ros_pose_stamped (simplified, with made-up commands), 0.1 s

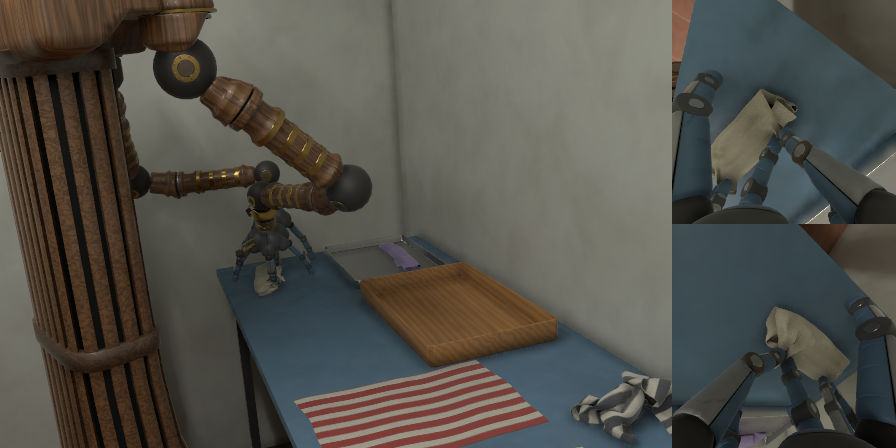R 477 137 51, 21 28 -94, 56 75 35, 0, tips 0 -11 182, 116 0 177, 1 6 182, -116 0 177. L 571 261 48, 0 0 -100, 60 80 0, 0, tips 0 4 181, 116 0 177, 0 -14 183, -116 0 177. Base. Camera -579 -1548 725, 59 76 -26, 77 -63 -8
right_pose: {position: {x: 0.4765, y: 0.1372, z: 0.0510}, orientation: {x: 0.310, y: 0.934, z: 0.166, w: 0.056}}
right_gripper: {position: 0.0000}
right_thumb: {thumb_x: 0.0000, thumb_y: -0.0113, thumb_z: 0.1823}
right_index: {index_x: 0.1157, index_y: 0.0001, index_z: 0.1769}
right_middle: {middle_x: 0.0008, middle_y: 0.0059, middle_z: 0.1818}
right_ring: {ring_x: -0.1157, ring_y: 0.0000, ring_z: 0.1773}
left_pose: {position: {x: 0.5708, y: 0.2607, z: 0.0482}, orientation: {x: -0.314, y: -0.949, z: -0.001, w: 0.000}}
left_gripper: {position: 0.0000}
left_thumb: {thumb_x: 0.0000, thumb_y: 0.0038, thumb_z: 0.1809}
left_index: {index_x: 0.1161, index_y: -0.0002, index_z: 0.1768}
left_middle: {middle_x: 0.0003, middle_y: -0.0137, middle_z: 0.1829}
left_ring: {ring_x: -0.1157, ring_y: 0.0002, ring_z: 0.1768}
base: {forward: 0.0000, left: 0.0000, turn_left: 0.000}

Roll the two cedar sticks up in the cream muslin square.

right_pose: {position: {x: 0.4816, y: 0.1330, z: 0.0462}, orientation: {x: 0.310, y: 0.934, z: 0.166, w: 0.056}}
right_thumb: {thumb_x: 0.0000, thumb_y: 0.0135, thumb_z: 0.1673}
right_index: {index_x: 0.1156, index_y: 0.0001, index_z: 0.1770}
right_middle: {middle_x: -0.0003, middle_y: -0.0251, middle_z: 0.1628}
right_ring: {ring_x: -0.1156, ring_y: 0.0000, ring_z: 0.1774}
left_pose: {position: {x: 0.5769, y: 0.2554, z: 0.0441}, orientation: {x: -0.315, y: -0.949, z: -0.002, w: 0.000}}
left_gripper: {position: 0.0001}
left_thumb: {thumb_x: 0.0000, thumb_y: -0.0171, thumb_z: 0.1689}
left_index: {index_x: 0.1157, index_y: -0.0002, index_z: 0.1769}
left_middle: {middle_x: 0.0003, middle_y: 0.0194, middle_z: 0.1609}
left_ring: {ring_x: -0.1153, ring_y: 0.0002, ring_z: 0.1769}
base: {forward: 0.0000, left: 0.0002, turn_left: 0.000}
